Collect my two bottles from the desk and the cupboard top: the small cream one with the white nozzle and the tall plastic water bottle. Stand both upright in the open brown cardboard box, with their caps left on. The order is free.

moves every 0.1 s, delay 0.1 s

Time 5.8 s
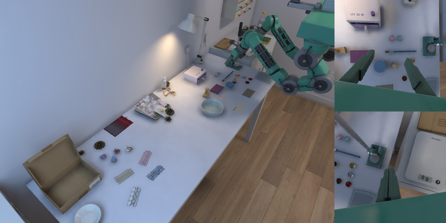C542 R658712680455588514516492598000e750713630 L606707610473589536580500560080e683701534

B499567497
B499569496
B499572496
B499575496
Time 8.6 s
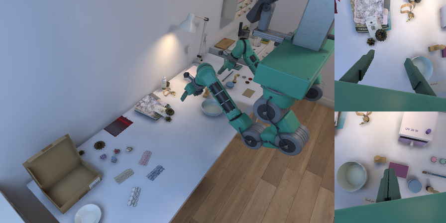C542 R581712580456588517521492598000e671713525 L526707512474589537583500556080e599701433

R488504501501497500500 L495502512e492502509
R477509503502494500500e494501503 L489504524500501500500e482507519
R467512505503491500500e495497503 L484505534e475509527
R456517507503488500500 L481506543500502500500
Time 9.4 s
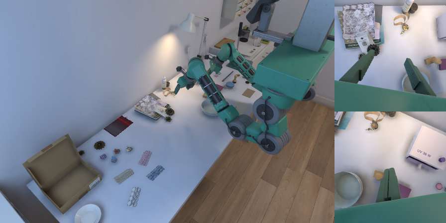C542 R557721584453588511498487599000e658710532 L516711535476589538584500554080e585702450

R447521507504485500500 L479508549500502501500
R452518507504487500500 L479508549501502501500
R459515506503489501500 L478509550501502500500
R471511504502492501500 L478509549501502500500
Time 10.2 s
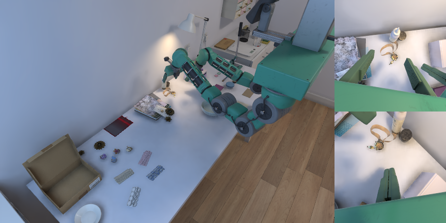C542 R528733588452587504470479593000e638703541 L499717575478589539587500549080e567688477

L492504519501501501500
L496503508
hold
hold
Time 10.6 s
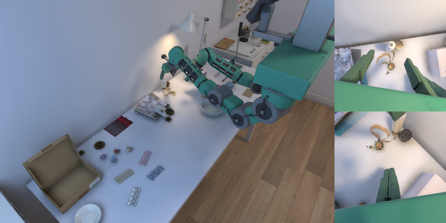C542 R528733588452587504470479593000e638703541 L496719583478589540588500548080e564682483

hold
L498504502500500500482
L497510505
L495520509e497494506
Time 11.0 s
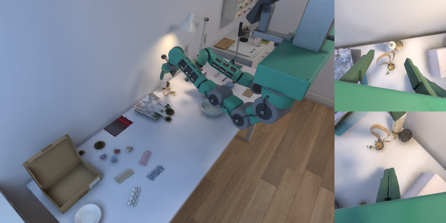C542 R528733588452587504470479593000e638703541 L495719584478589540588500548080e564682483

L493526513
L492532515500499500500
L492532516
L493528514
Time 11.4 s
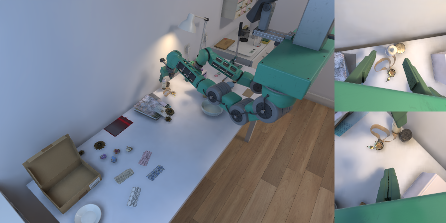C542 R528733588452587504470479593000e638703541 L493729588478589540588500548066e562679486

R500499500 L493523512
Re500499500 L494517509e494494509
L496513507
hold
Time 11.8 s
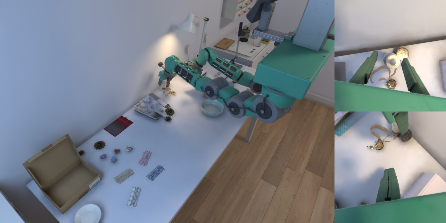C542 R528733588451587504470479593000e638702541 L490739593478589539587500549062e559675491

L500502502
hold
L500501500500500500465
hold
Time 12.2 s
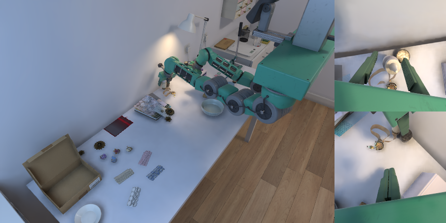C542 R528733588452587504470479593000e638702541 L490741594478589540587500549062e558674492

hold
hold
hold
hold
hold
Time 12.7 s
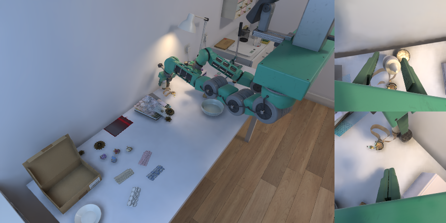C542 R528733588452587504470479593000e638702541 L490741594478589540587500549051e558674492

hold
hold
hold
hold
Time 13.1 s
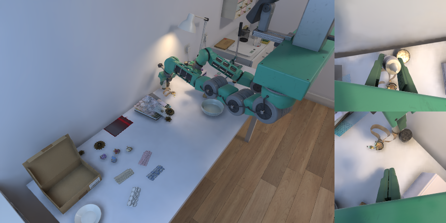C542 R528733588452587504470479593000e638702541 L490741594478589540587500549031e558674492

L500499500500500500495
hold
hold
L500500500
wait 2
L499495499
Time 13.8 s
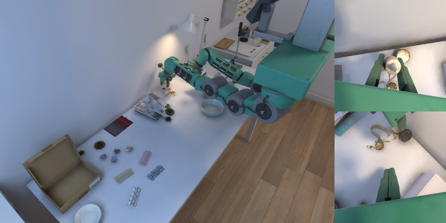C542 R528733588452587504470479593000e638702541 L490741594478589540587500549031e558674492

L498491497
L496490491
R499501500e498507501 L495493484e501507494
R495503498 L494496478
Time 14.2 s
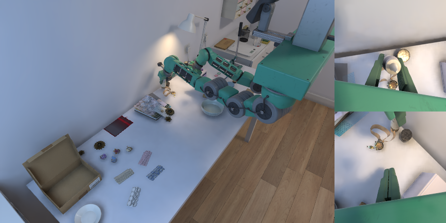C542 R528733588452587504470479593000e638702541 L489738592478589540587500549031e558676491

R489506495 L493497477
R478509490 L494500480
R471514487 L495500487
R465515486 L497500493
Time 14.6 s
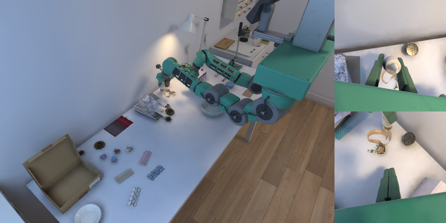C542 R522736585452588503470480593000e635703542 L486737583478589540587500549031e559681485

R464516485
R469517487
R475518489
R484518493
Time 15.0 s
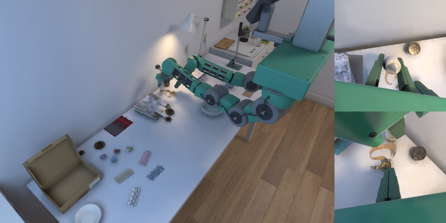C542 R510742580452588504470480593000e626699541 L486737582478589540587500549031e559682484

R490518495
R496515498
R498512499
R500508500
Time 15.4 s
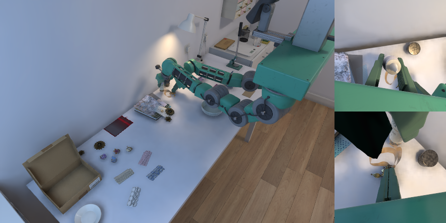C542 R505749578452588504470480593000e623698541 L486737582478589540587500549031e559682484

R500509500
hold
hold
hold
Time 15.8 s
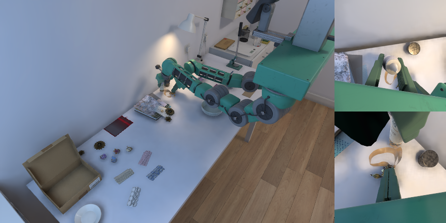C542 R504749578451587504470479593000e623699541 L486737582478589540587500549031e559682484

L496500499
L492500498
L488499497
L487499497
L486499496
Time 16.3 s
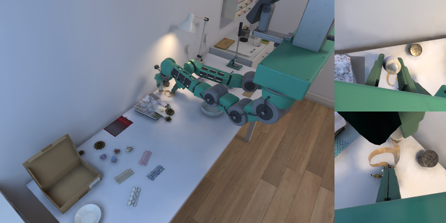C542 R504749578451587504470479593000e623699541 L483737582478589540587500549031e558681484

L486500496
L486499496
L487499496
L488498494
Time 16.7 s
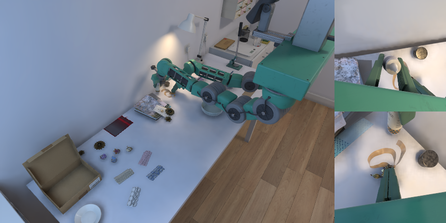C542 R504749578451587504470479593000e623699541 L478737581478589540587500549031e554678485

L490496492
L492493489
L494492487
L495493487
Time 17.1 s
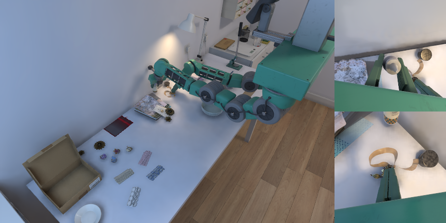C542 R504749578451587504470479593000e623699541 L474735578478589540587500549031e552677483

L496494489
hold
L499498498
hold
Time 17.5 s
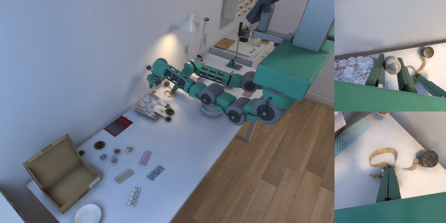C542 R504749578451587504470479593000e623699541 L472733573478589540587500549031e552678481

hold
hold
R502503500 L502495496
R504495501 L505487493
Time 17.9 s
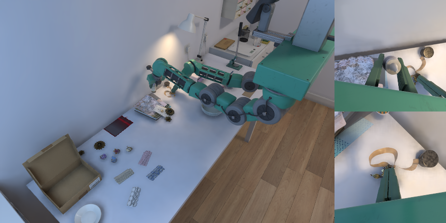C542 R504749578451587504470479593000e623699541 L472733574478589540587500549031e552678481

R507480502 L510475486
R511463504 L515465480
R522458506 L519460473
R535463507 L523463467500499500500
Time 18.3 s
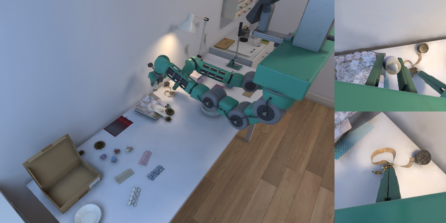C542 R507742579451587504470479593000e625699541 L475724568478589540587500549031e556682477

R544466508 L528472459499498500500
R547467508 L531482454499497499500
R547469509500502500500 L531491451499496499500
R547471510500505501540 L530495450500496499500
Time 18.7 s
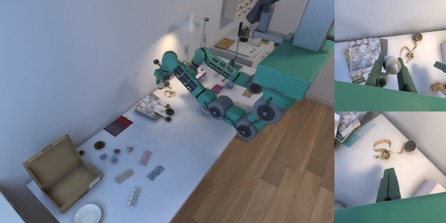C542 R523727582451587504470479593000e634703541 L486712553476589539586500551031e564690467

R548478512500510503540 L531498448499496499500e532519465
R547484515500515505540 L531498448499496499500e533515465
R544489516499517507540 L531498449499496500500
R542491516499518507540 L531499449499496500500
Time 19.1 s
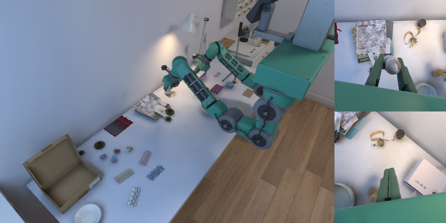C542 R541717586448585510483478596000e647708538 L498709533474589538583500556031e576698453

R541491516500519507540e518508493 L530498449499496500500e531518470
R540492516500519507540 L530497450500496499500
R541492516500519508540 L529498452500496499500
R542492515500519508540 L527497456499496499500
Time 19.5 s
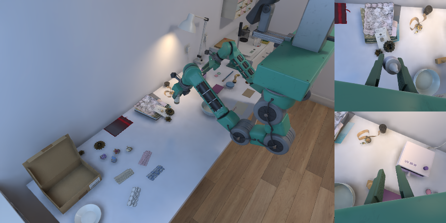C542 R558714593444580524510478597033e659715533 L510709512472589537580500560031e589705440

R541492516500519507540 L519500468
R540492517500518507540 L511499480499498500500
R541491517500518507540 L505500490
R542492516500519507535
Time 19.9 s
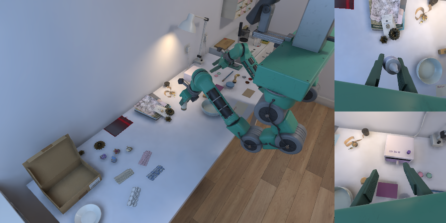C542 R575710599444573538537481591069e670719526 L518708499471589535578500563031e599707432

R543492516500519507500
R542491516500519507500
R542492516500518507500
R543492515500518507500
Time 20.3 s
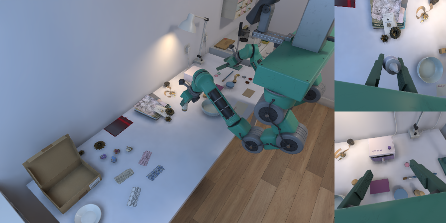C542 R593706605448568553561486578104e679722519 L519708497471589535577500563031e600707431

R543492515500519507500
R542492515500518507500
R537493513500516506500
R532494511499514505500
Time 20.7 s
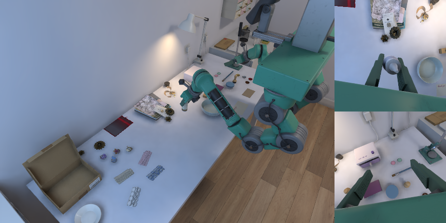C542 R610703611457563565580494560104e685723513 L519708497471589535577501564031e600707431

R522496508500510504500
R514498505500506502500
R507500502500503501500
hold
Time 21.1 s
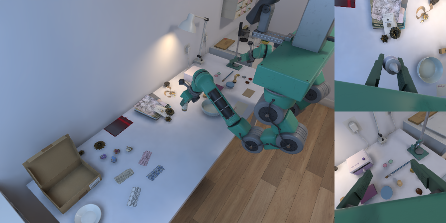C542 R620701614463561570588499547104e686723510 L518708498471589535577501564031e600707431

hold
hold
B500498500
B500495500
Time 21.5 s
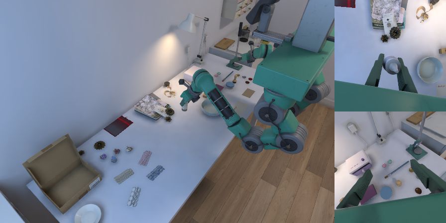C542 R621701614463560571589500546104e686723510 L518708498471589535577501564031e600707431

B500489500
B500482501
B501476501
R501499502 B501470501
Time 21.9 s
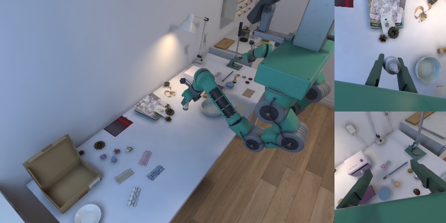C542 R623701617463560571589500546104e689723513 L521708500471589535577501564031e602707435

L500500501 B501465501
B501459501
B501454501
B501449501
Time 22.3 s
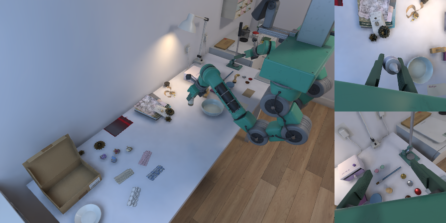C542 R631701628463560571589500546104e698723524 L530708511471589535577501564031e611707445

B501445501
B502441502
B502438502
B502434502
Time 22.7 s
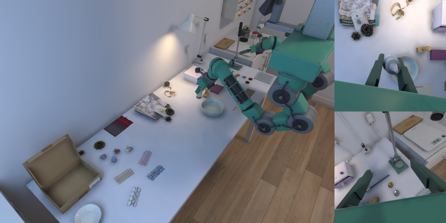C542 R645701645463560571588500547104e712723542 L544708528471589534577501564031e626707463

B501430501
B501427502
B502426502
B502424502
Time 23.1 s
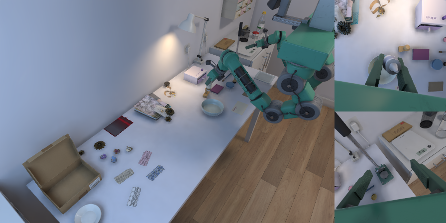C542 R663701668463560570588499547104e730723564 L562708550470589534576500564031e644707485

B502423502
B502423502
B502423502
B502424502
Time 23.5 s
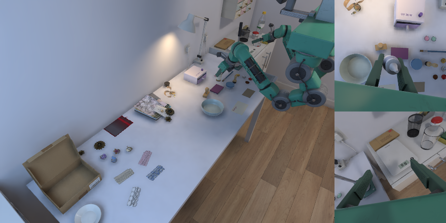C542 R682701692462560570588500548104e749723589 L582708574470589534576501565031e664707509

B502424502
B502425502
B502427502
B502430502
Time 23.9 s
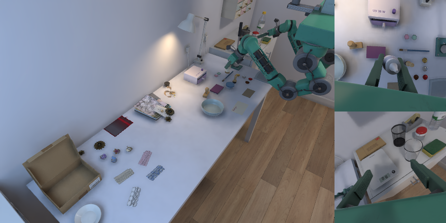C542 R700701717462560570588500548104e769723614 L601708598470589534576501565031e684707534

B501432502
B501435502
B501440502
B502444501
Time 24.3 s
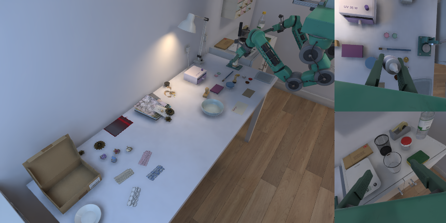C542 R717701739461560570587500549104e786723637 L619708620470589534575501566031e702707556

B502448501
B501453501
B501458501
B501464501
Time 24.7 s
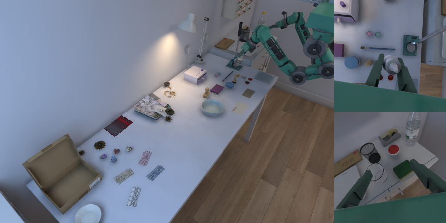C542 R730701757461560570587500549104e799723655 L632708637470589534575500566031e715707573

B501469501
B500475501
B500481501
B500487500
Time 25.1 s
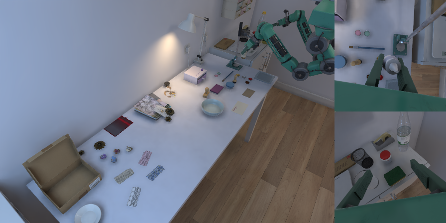C542 R738701768461560569587500549104e807723665 L640708647470589534575501566031e724707584

B500493500
R499500499
hold
hold
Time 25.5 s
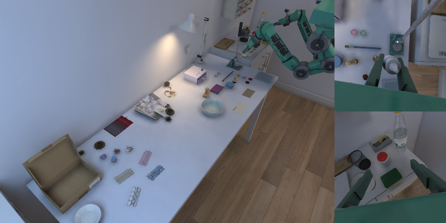C542 R740701770461560569587500550104e810723668 L643708650469589534575501566031e726707587

hold
hold
R500501506
R499503514
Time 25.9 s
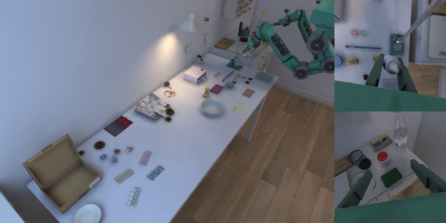C542 R740701770461560569587500549104e810723668 L642708650470589534575501566031e726707587

R499505528500501500500
R498507540500502500500
R498509549500503500500
R497510553
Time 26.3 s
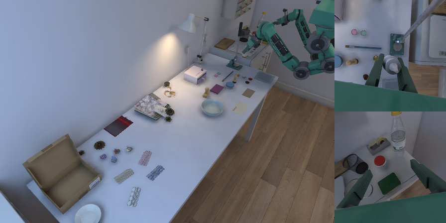C542 R740703780462561570588500548104e805724674 L643708650469589534575501566031e726707587

R498510552500502501500
R499509546501502501500
R499507534501502500500
R499504522
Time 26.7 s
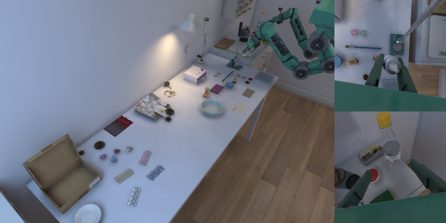C542 R739707800463560571589500546104e798723687 L642708650469589534575501566031e726707587

R499502510500501500500
R500502503
hold
hold
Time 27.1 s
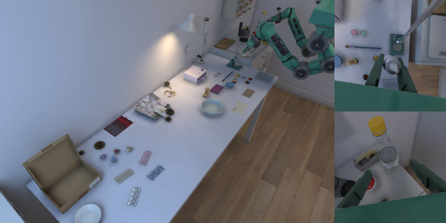C542 R739708806464560572589500545104e796723691 L642708650469589534575501566031e726707587

hold
R498502504500500500488
R495505508
R491510516
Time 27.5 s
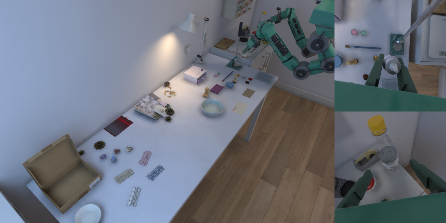C542 R739709807464560571589500545104e796723691 L643708650469589534575501566031e726707587

R487514523
R486516527
R486516527
R488514524
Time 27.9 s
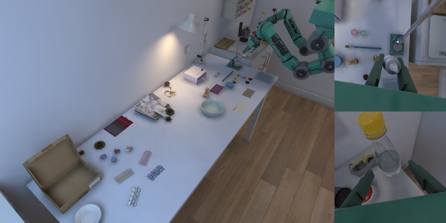C542 R734714816464560571589500545092e793722696 L642708650469589534575501566031e726707587

R490513521
R492509516
R494506511
R497503506
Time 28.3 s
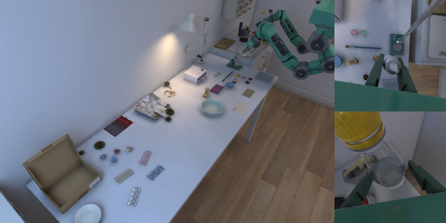C542 R730719824464560572590500545092e791721702 L642708650469589534575501566031e726707587

R499502502
hold
R500500500500500500462
R500500500
hold
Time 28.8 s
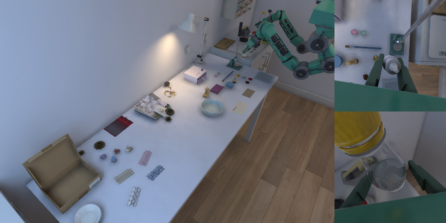C542 R729720825464560571589500545092e790721703 L642708650469589534575501566031e726707587

hold
hold
hold
hold
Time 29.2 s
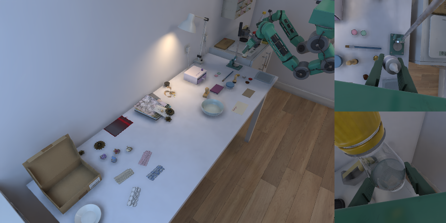C542 R730720825464560571589500545065e790721703 L642708650469589534575501566031e726707587

hold
hold
hold
hold
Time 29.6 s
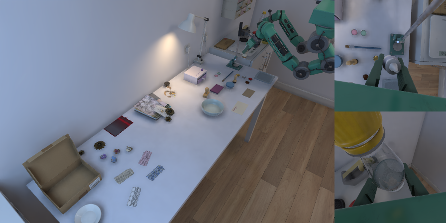C542 R729720825464560571589500545057e790721703 L642708650469589534575501566031e726707587

hold
R500494500500500500496
R500485500
R500469500
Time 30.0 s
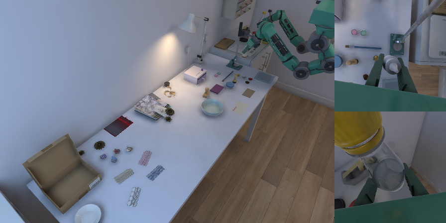C542 R730719825465561571590500545057e790721703 L642708650469589534575501566031e726707587

R500456499
R500449491500498501500
R500450479500496500500
R501464464500493500500
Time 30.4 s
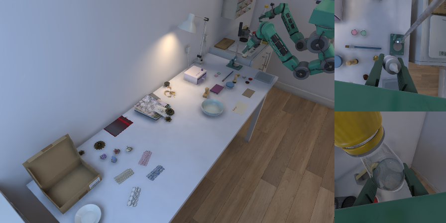C542 R730702823463560571589501546057e788717707 L642708650469589534575501566031e726707587

R500480451500491500500
R500492443500490500500
R500497441500490500500
R500499441500489500500
